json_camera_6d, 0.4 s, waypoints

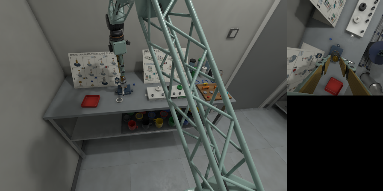R -168 -186 961, 0 72 69, 37 64 -67, 42. Camera 737, 0 -72 -69
{"arm": {"position": [-0.168, -0.186, 0.961], "rotation": [0.927, -0.261, 0.268, 0.374, 0.643, -0.668], "gripper": 0.042}}

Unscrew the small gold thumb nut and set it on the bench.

{"arm": {"position": [-0.168, -0.171, 0.974], "rotation": [0.929, -0.258, 0.266, 0.370, 0.641, -0.673], "gripper": 0.042}}
